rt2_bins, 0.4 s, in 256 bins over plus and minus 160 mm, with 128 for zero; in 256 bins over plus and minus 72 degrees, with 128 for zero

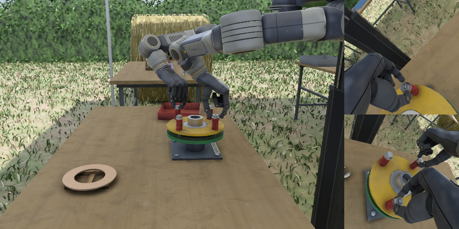R 505 -58 154, 0 0 -100, -81 58 0, 4, tips 14 34 125, 16 62 125, 7 45 63, -10 43 56, -22 42 51. L 384 60 152, 0 0 -100, 97 -23 0, 11, tips 15 -29 124, 15 -67 125, 7 -44 74, -10 -41 66, -21 -39 59. Base. Camera 551 992 424, -2 -96 -28, -100 3 -1

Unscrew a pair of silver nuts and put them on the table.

0 128 128 128 128 128 82 225 128 119 129 127 136 129 128 128 128 128 128 128 128 128 128 128 128 128 128 128 173 231 128 130 128 128 130 129 128 128 128 128 128 128 128 128 128 128 128 128
